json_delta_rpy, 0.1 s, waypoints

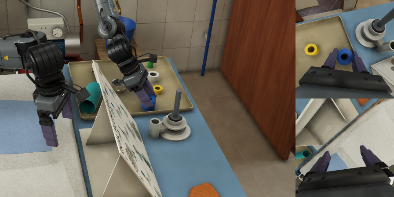R 463 -62 240, 6 13 -99, 37 -92 -10, 94. L 414 430 41, 54 21 -82, 36 -93 0, 46. Base. Camera 1155 -758 1030, -44 69 -58, 81 58 8

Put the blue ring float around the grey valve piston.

{"right": {"position": {"x": 0.2, "y": 0.4, "z": 0.0}}, "left": {"position": {"x": 0.1, "y": 0.3, "z": -0.6}, "rotation": {"roll": -0.2, "pitch": 0.0, "yaw": -0.4}, "grip": 0.38}, "base": {"forward": 0.1, "left": 0.0, "turn_left": 0.0}}
